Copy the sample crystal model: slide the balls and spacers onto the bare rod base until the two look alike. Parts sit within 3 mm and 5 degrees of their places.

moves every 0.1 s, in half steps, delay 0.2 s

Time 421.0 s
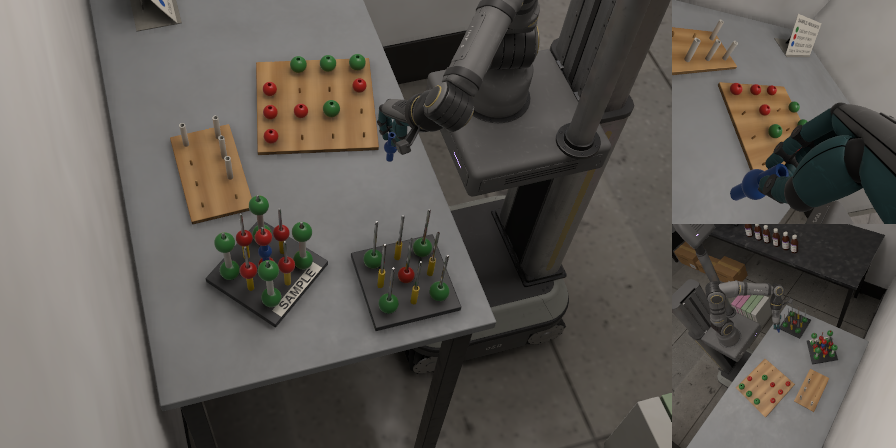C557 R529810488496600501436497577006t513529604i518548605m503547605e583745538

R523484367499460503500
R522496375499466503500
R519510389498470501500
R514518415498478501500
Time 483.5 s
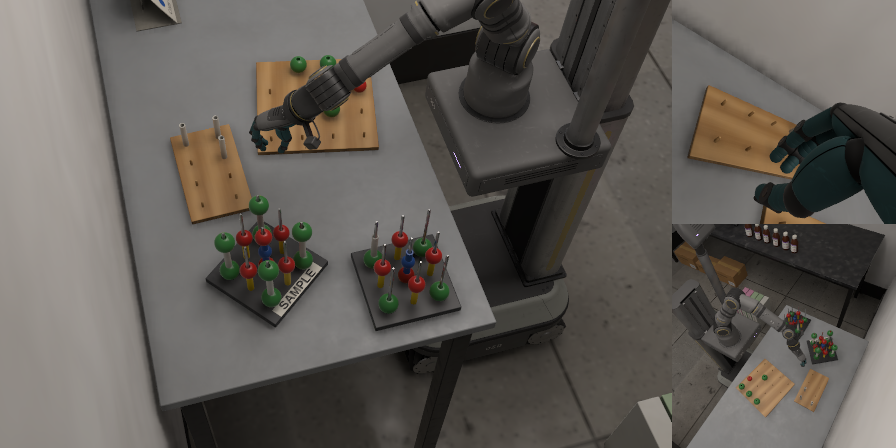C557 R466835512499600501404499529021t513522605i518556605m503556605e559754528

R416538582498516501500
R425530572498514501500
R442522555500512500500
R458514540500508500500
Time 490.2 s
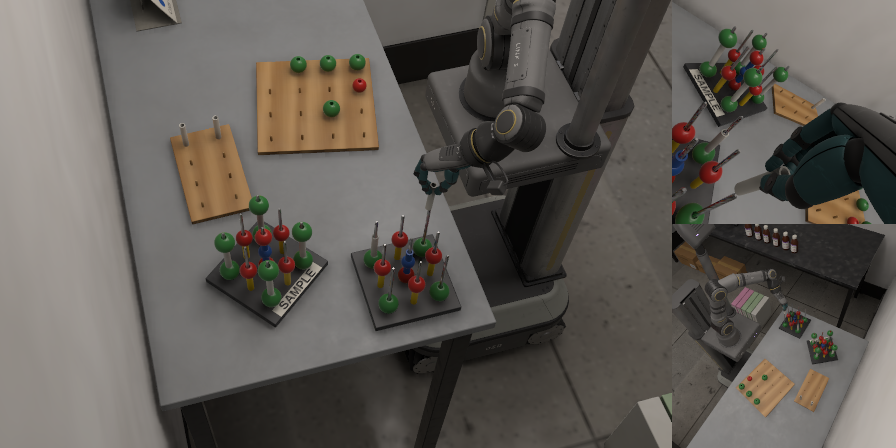C557 R544812468495600498404495526004t513531604i517546605m503549605e585745539

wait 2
R498500501503498497500
R497502499507498495500
R497502499510500492500
R497504499512500491500
R497508499
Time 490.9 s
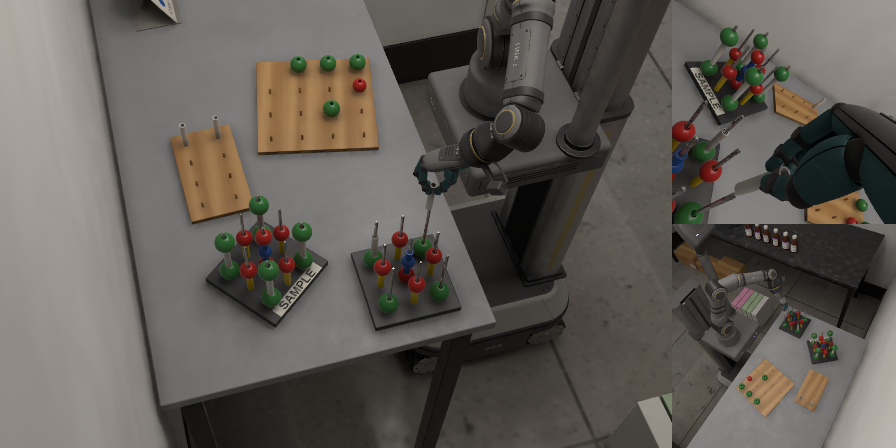C557 R544812468497600501403497526004t513531604i517546605m503549605e585745538

R498514501
R499518503
R499522503
R497528503
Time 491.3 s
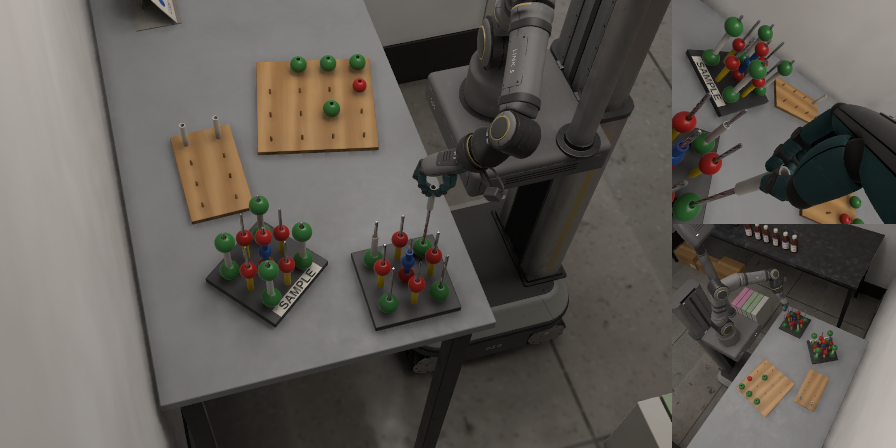C557 R544814467500600504403499525004t513531604i517546605m503549605e585746536

R496538501
R497550503
R498562501
R499576503
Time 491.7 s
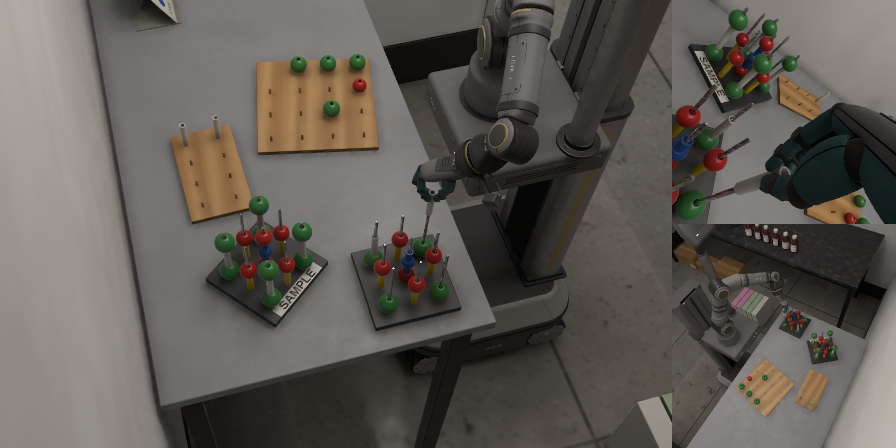C557 R544819468500600504403499525004t513531604i517546605m503549605e585746534

R499584503
R499584503e510516460
R499576503e511518461
R499560503
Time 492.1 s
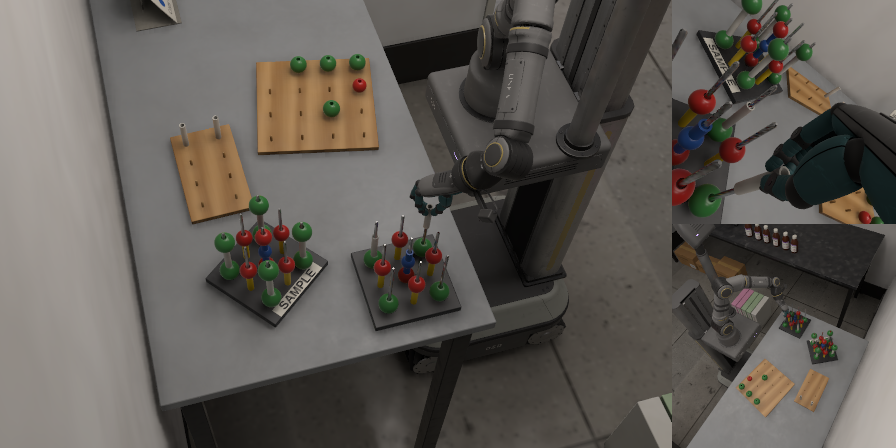C557 R544834468500600505403499526004t513531604i517546605m503549605e585748528

R499544503
R499524503
hold
hold
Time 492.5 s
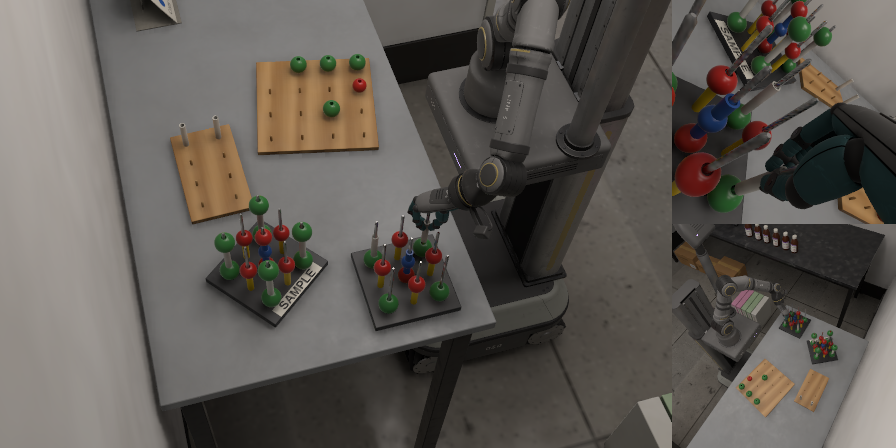C557 R544842467500600505403499525004t513531604i517546605m503548605e586750524

Rt499507498i500497499
Rt499508497i500496499
Rt499509497
Rt499505499i500497499m500498499
Rt500499500i500500499m500499500
R497488503i500501500m500501500
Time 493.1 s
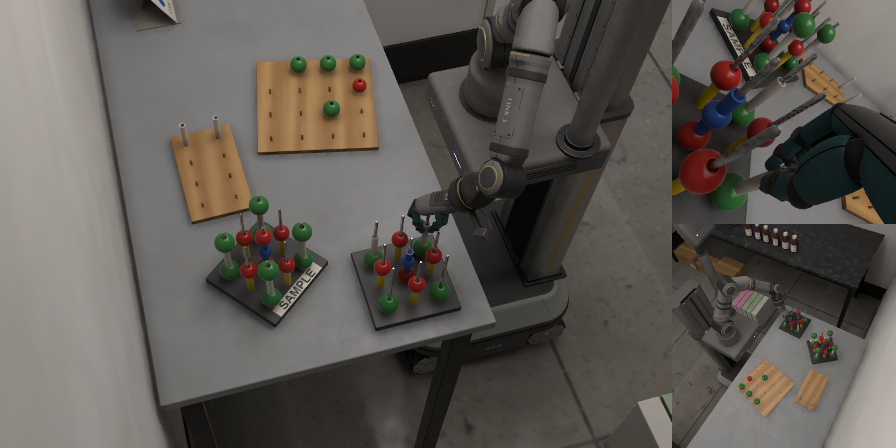C557 R544843467500600504403499525004t513531604i518547606m503549605e586750524

R498474501t500498500i499502500m500502500
R498450501t500498500i499502500m500503500
R498426501t500497500i500503500m500503500
R492404507i500503500m500503500
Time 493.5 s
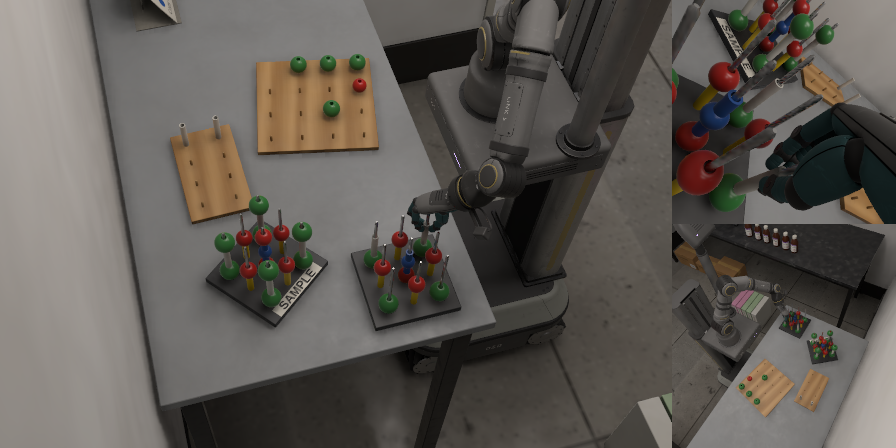C557 R544839467500600504403499526009t513528605i517549605m503551605e586749525

R482390515500502500500i500503500m500501500
R458402531
R430434553500504500500i500502500
R405472571500504500500
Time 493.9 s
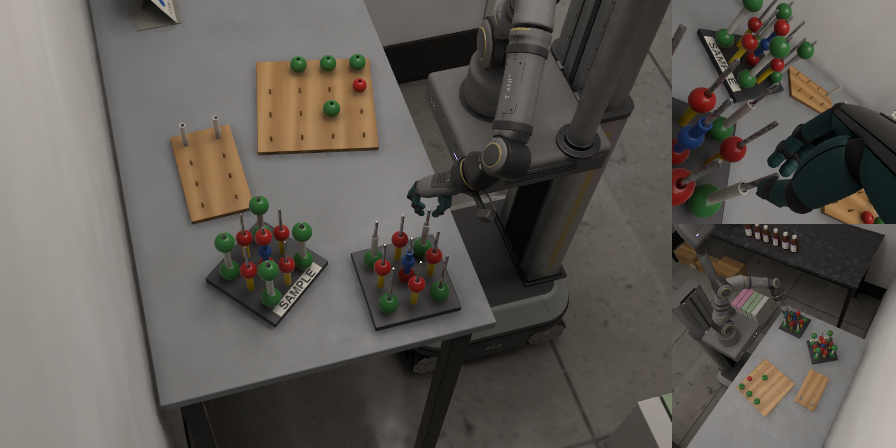C557 R542822469500600504403499526014t513526605i517552605m503553605e585746534

R394498580500506500500
R390514581t500496500i500504500m500504500
R392524581498506501500
R394528580
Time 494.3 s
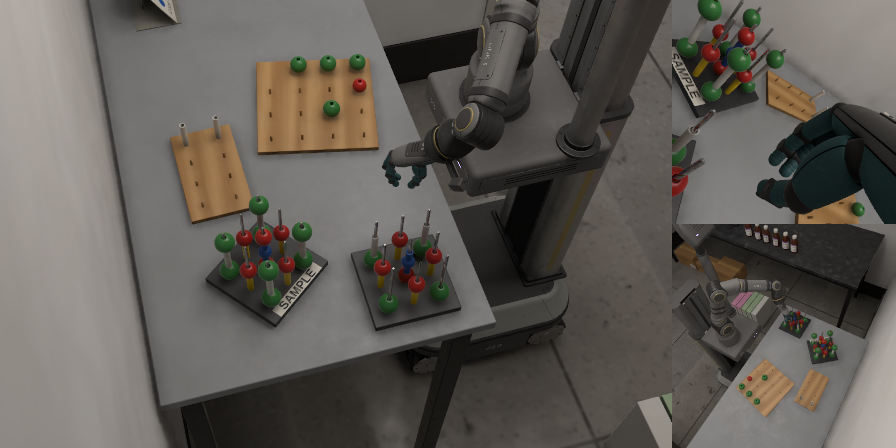C557 R525820482500600504404499529016t513525605i517554605m503553605e582744542

R395532582498506501500
R394534580498506501500
R394536580
R394536580498506501500
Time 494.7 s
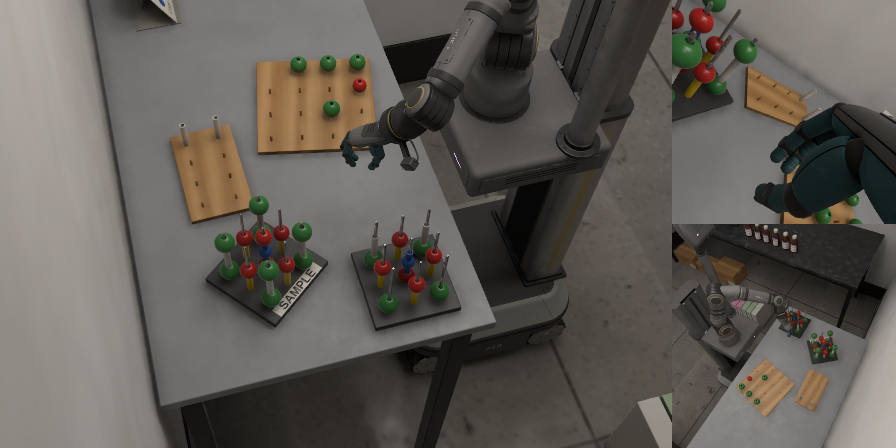C557 R510824493500600503405499531022t513522605i517557605m503557605e579745542

R394534580498506501500
R394536580498506501500
R394536580498506501500
R394536580
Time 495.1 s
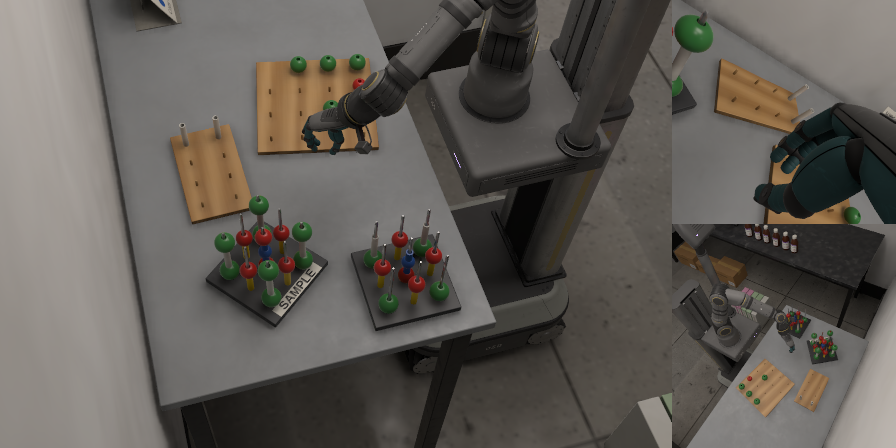C557 R490831509501600502406500535022t513522605i517557605m503557605e574746537

R394534580499506503500
R394534580
R394532580499506503500
R394530580
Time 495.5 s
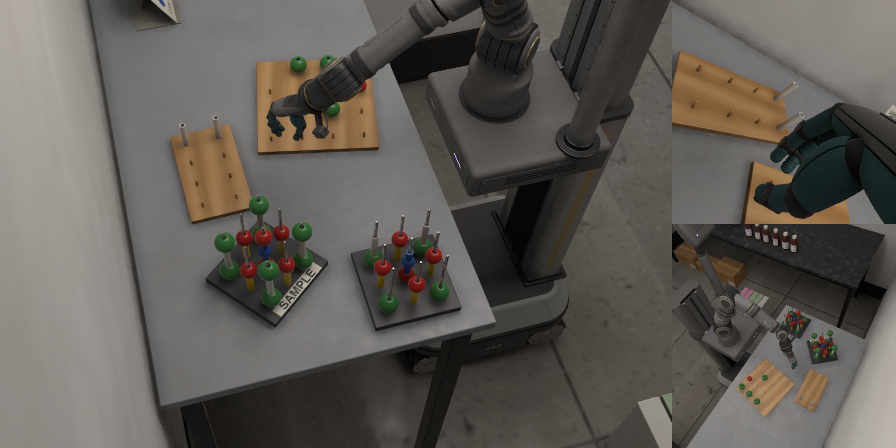C557 R474836521501600502407500538022t513522605i517557605m503557605e563751531

R391528579496504501500
R397524577496504501500
R405520569496504501500
R421512556
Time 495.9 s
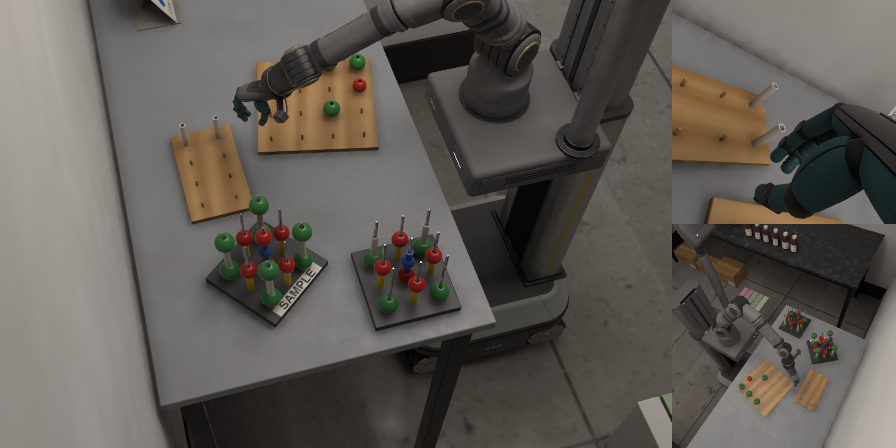C557 R456842534501600501408500540022t513522605i517557605m503557605e548759533

R441506542498502501500
R461502528
hold
R491500505
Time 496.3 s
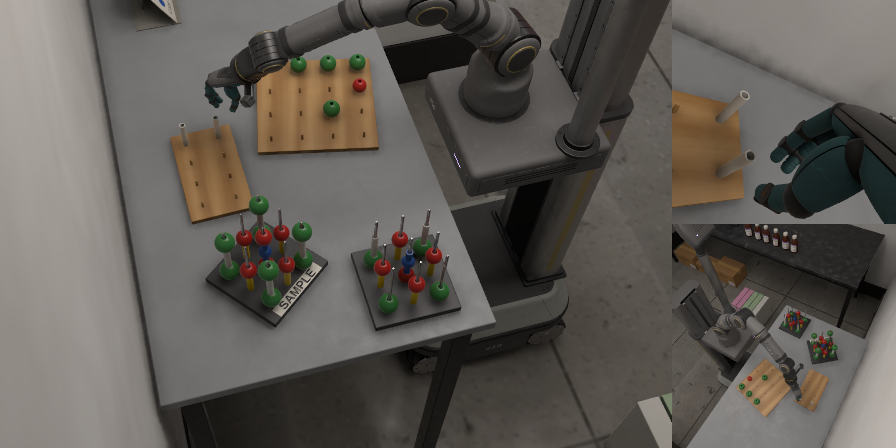C557 R443844544501600500409500542022t513522605i517557605m503557605e539765537

hold
hold
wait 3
R502500499
hold
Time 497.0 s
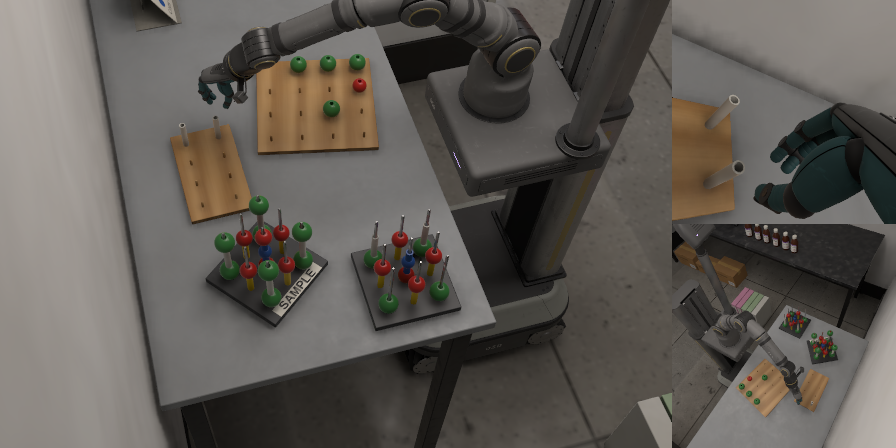C557 R442844545500600500409500542022t513522605i517557605m503557605e539766538

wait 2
R497508493
R493518483
R491532476
R490538474t500502500
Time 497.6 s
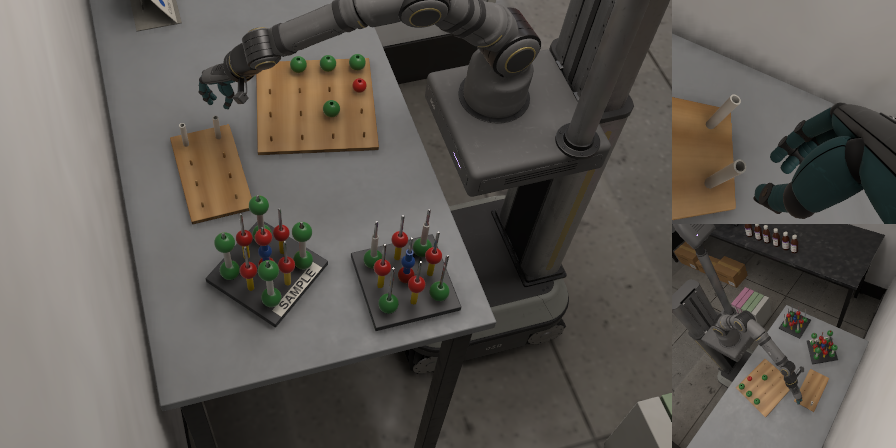C557 R442845544500600500409500542022t513522605i517557605m503557605e538766537

R492536479t500506499i500497499m501498499
R494528485t500503500i500498500m501497500
R497518493t500505500i500495500m500495500
hold
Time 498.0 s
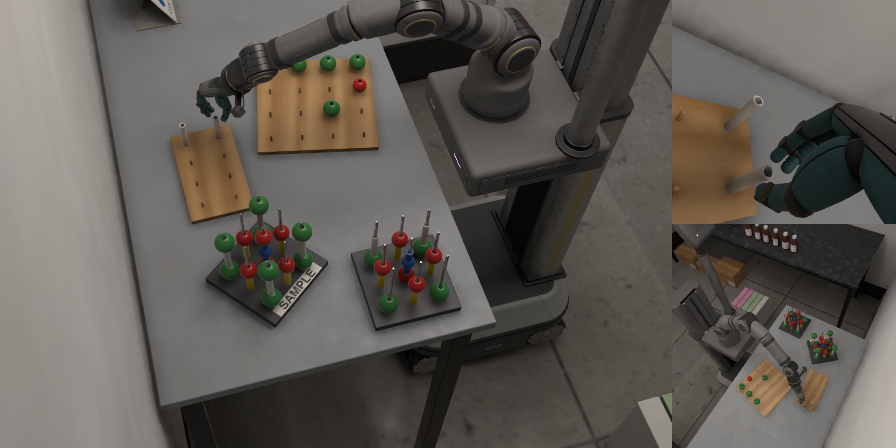C557 R440851540500600500409500542018t513525604i517556605m503556605e536770534

R500504500t500504500i500495500m500495500
Rt500504500i500495500m500495500
Rt500504500i500495500m500495500
Rt499500500i500495500m500499500
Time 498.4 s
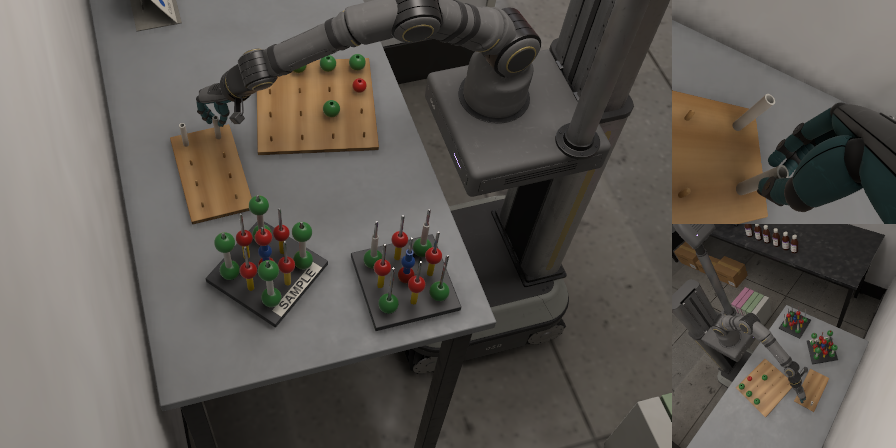C557 R440852539500600500409500542009t513529604i517551605m503551605e535771534

Rt500502499i500499499m500499499
R501496502t500507498i500497499m500498499
R501482502t501512496i500496498m500497498
R502462499t501509498i500496499m500497499
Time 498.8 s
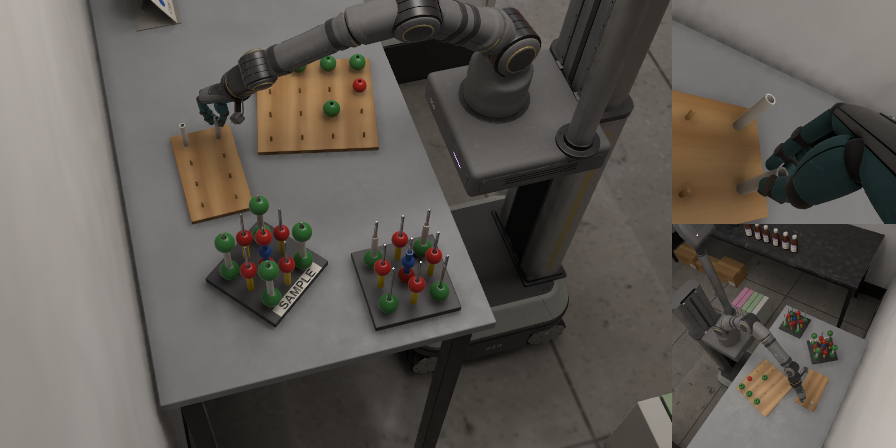C557 R440852539500600500409500542007t513529605i517548605m503549605e536771534

R510440487500498500500t500507498m501496499
R523424472500496500500
R546424448501492502500m501495498
R565430425501490502500
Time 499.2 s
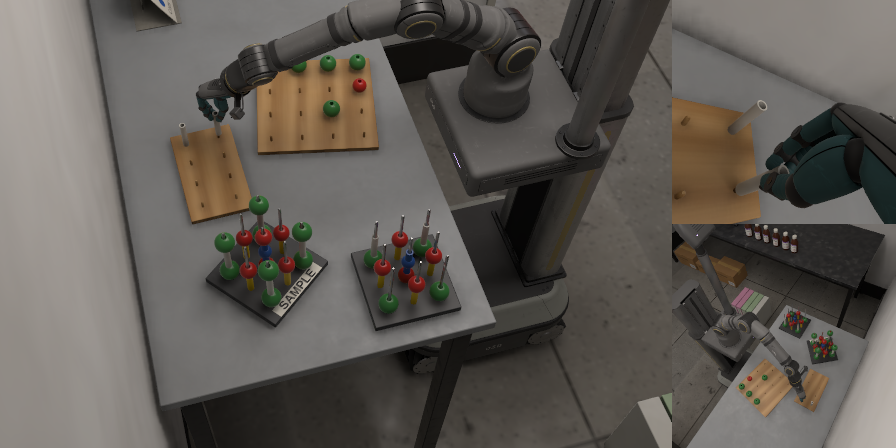C557 R441846538500600500409500541005t513531604i518548605m503549606e539767535

R578438409500488500500t500508497i499495498
R584444403500486500500t500509497
R587450399500486500500t500510496i500494497
R587452399498484501500i500495498m500495498
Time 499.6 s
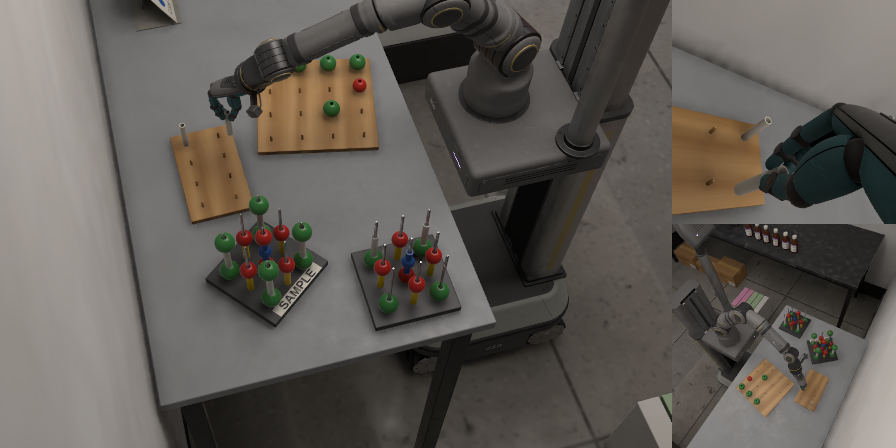C557 R452834525499600500407499536004t513531604i518547605m504549606e551757532

R589456399498484501500
R587458399498484501500
R589460399500484500500
R589462397500484500500
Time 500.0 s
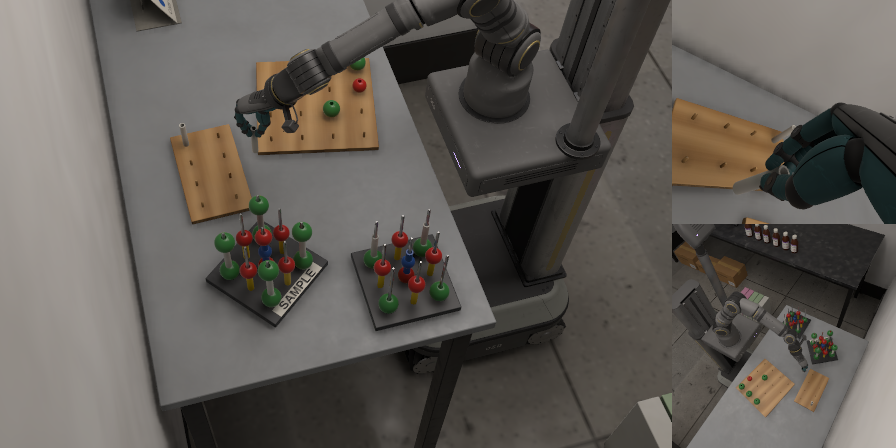C557 R467826508498600499404498527004t514532604i518547605m503549606e563751531

R589462397500484500500
R589466399500484500500
R589468397498482501500t500506499i499497499
R589470397498482501500
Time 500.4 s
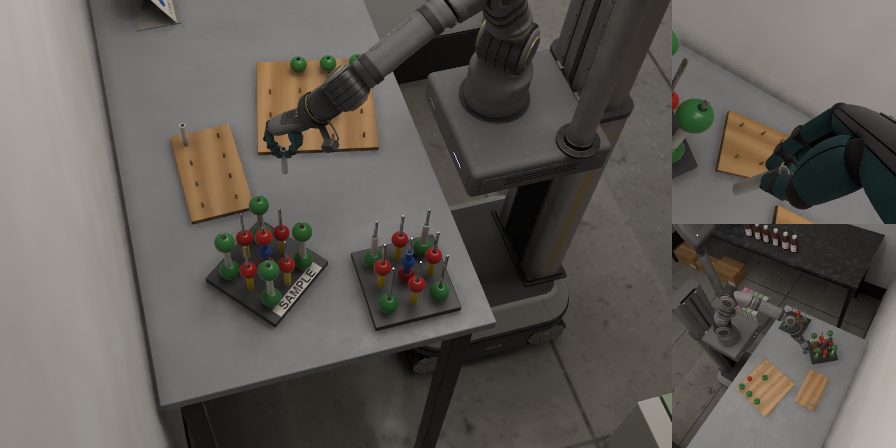C557 R484819488497600499401497517004t514532604i518547605m503549606e571749532

R589472397498482501500t500506498
R590474396500484500500
R590478396500484500500
R590482396498486501500
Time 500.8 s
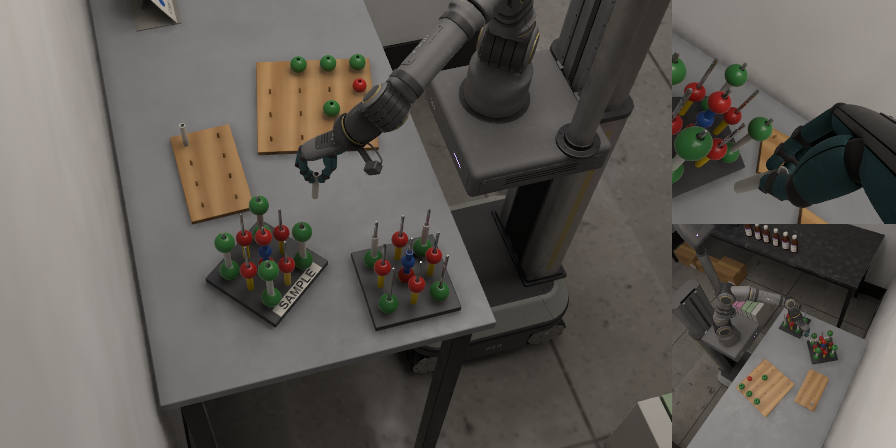C557 R499814470496600498400496506005t514531604i517547605m503549606e575748531

R590486396498486501500
R589488397498486501500t500508498i500496499
R584494403498486501500t500509497i500495498
R575500413498488501500t500510497m500495497
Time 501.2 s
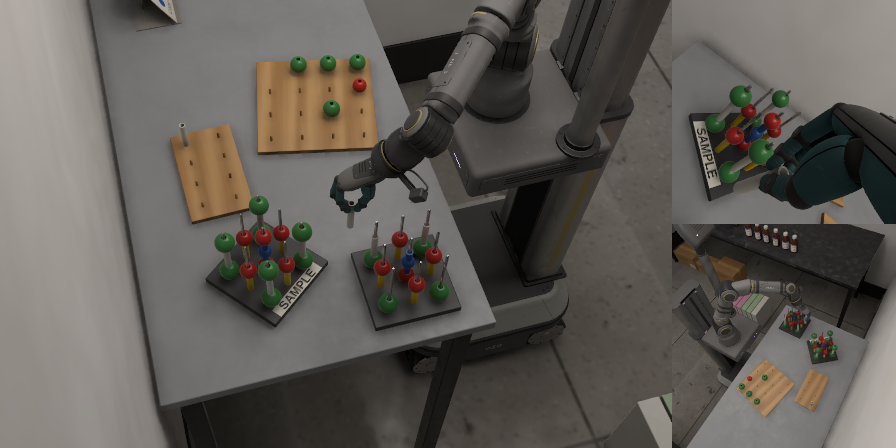C557 R513811454496600497400496499005t514531604i517547605m503549606e577750525

R559504432
R541504452500494500500
R522502474
Rt499507498i500497499m501496498
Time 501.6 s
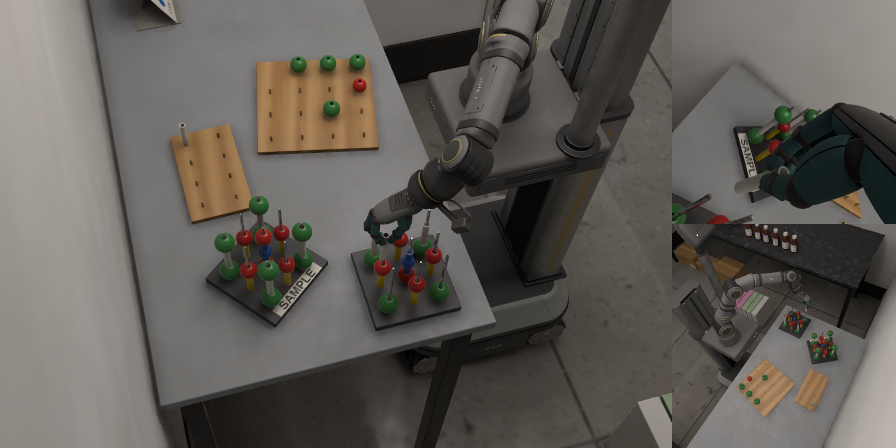C557 R525811439496600497400495493004t514531604i518547605m503548605e579754519

hold
hold
hold
hold
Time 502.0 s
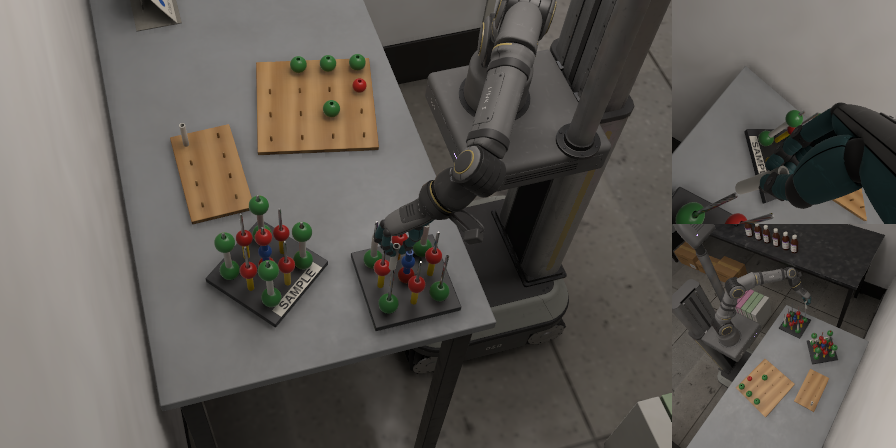C557 R527812437496600497400495491005t513531604i518547605m504549605e579754518

hold
R497498503
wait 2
R497500503503500497500
R496502501505500492500
R496502501509500490500
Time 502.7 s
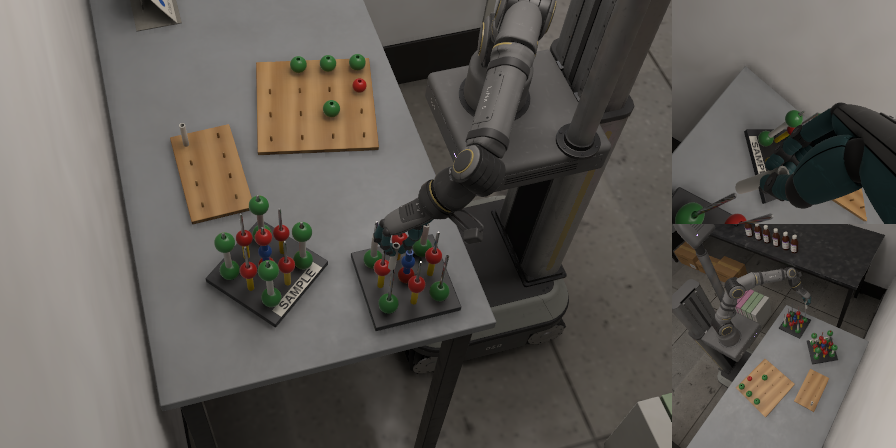C557 R527811437496600497400495491005t513531605i518547605m504549605e579754518

R496502501508500488500
R496506501
R496514501
R498518501502500499500
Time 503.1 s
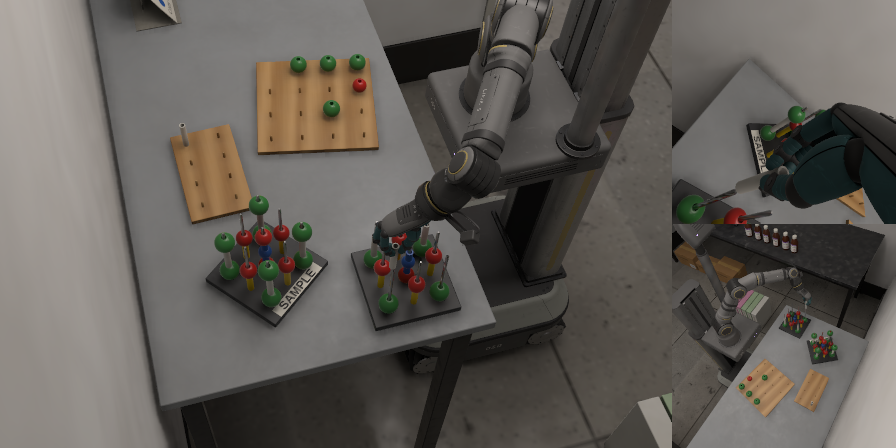C557 R527812437501600501400501492005t513531605i518547605m504549605e577756516

R499522503
R499528503
R499536503
R499550503
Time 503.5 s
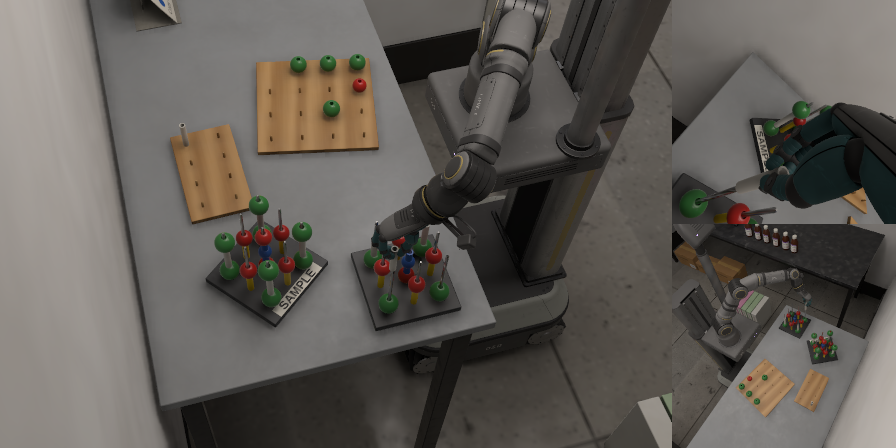C557 R527815437502600502400502492005t513531605i518547605m504549605e577757515

R498562501
R498576501
R497586503t500508497
R497586503t501510497
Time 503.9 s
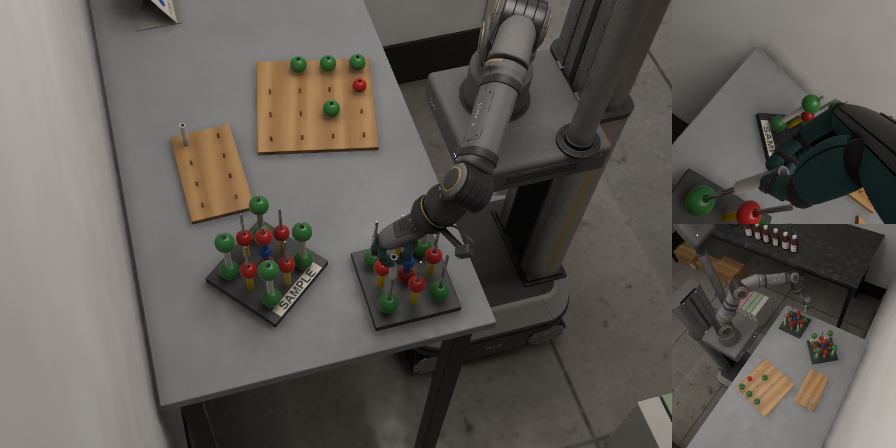C557 R527824437502600502400502491005t513531605i518547605m504549605e577758513

R497576503t501511496i499496499m500495498
R497560503t500511496
R497544503
R497526503i500495498
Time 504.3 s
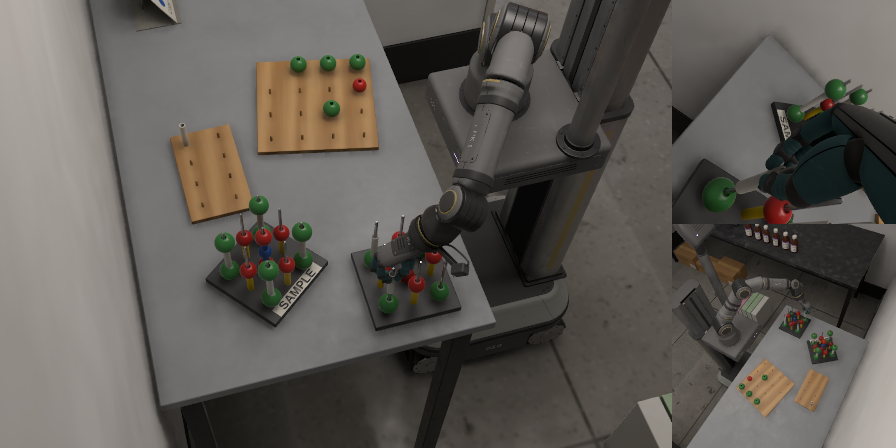C557 R527839437502600502400502492004t515531604i517547605m503548605e577761509

hold
hold
hold
hold
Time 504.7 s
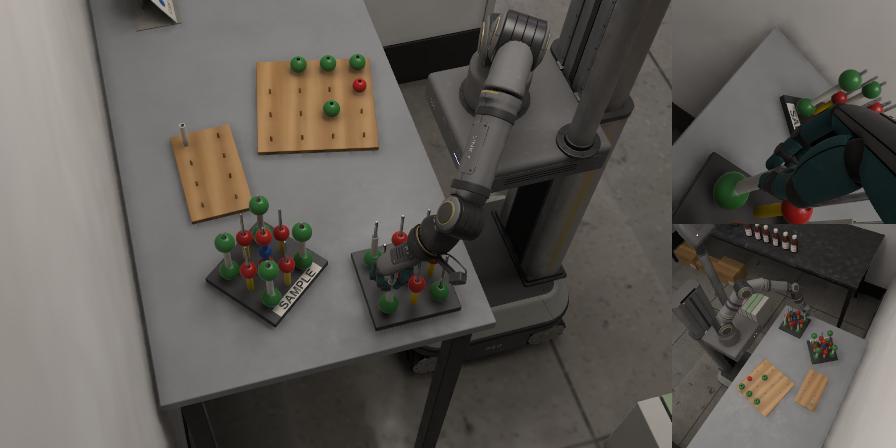C557 R527843437502600502400502492004t515531604i518547605m503548605e577762508

R497496503t499505498i500498499m500498499
R497494503t500499500i499500500m500499500
R497480503i500501500m500501500
R497460503t500499500i500502500m500502500
R497430503t499499500i500502500m500503500
R495406504t499498500i500503500m500503500
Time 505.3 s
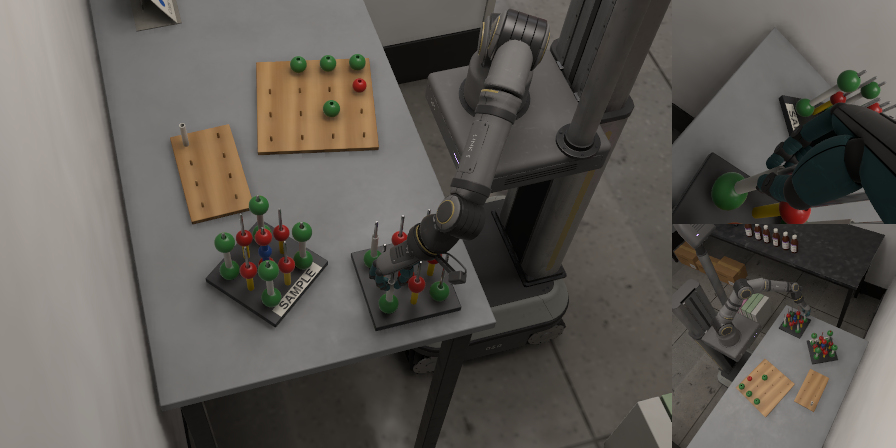C557 R527839437502600502400502492008t515529605i518549605m503549605e577761509

R484392515t499498500
R469390531
R443414557t500500499
R419442579
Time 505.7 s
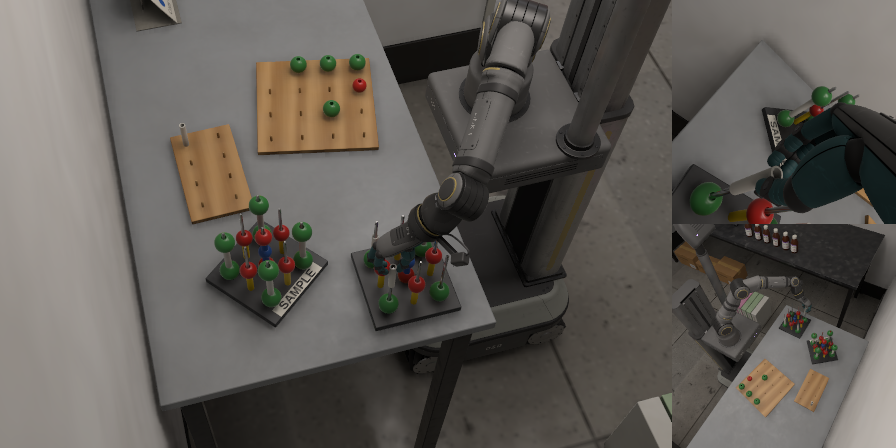C557 R525824439502600502400502491015t514524605i518551605m503552605e577757515

R405472593500500500500t500501499m500501500
R399488599t499497500i500503500m500504500
R398500602t499496500i500505500m500505500
R399506599
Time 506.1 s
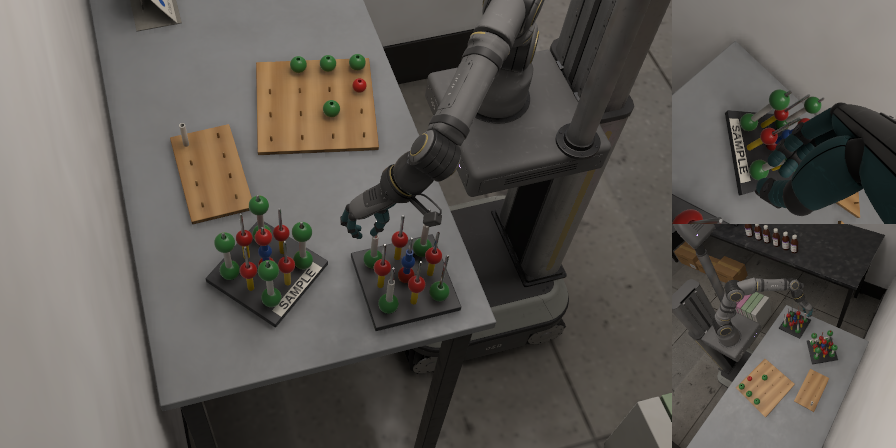C557 R508816455502600502400502491016t514525604i518553605m503554605e574752524

R399510599498500501500t499498500
R399514599
R400518601
R400520601
